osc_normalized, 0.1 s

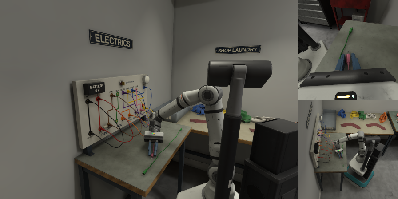R 256 300 15, -67 39 -63, 49 87 1, 20. Base. Camera -420 597 492, 90 -37 -23, -38 -93 0

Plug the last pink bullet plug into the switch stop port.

[0.000, 0.000, 0.000, 0.000, 0.000, 0.000, 0.99, 0.000, 0.000, 0.000]
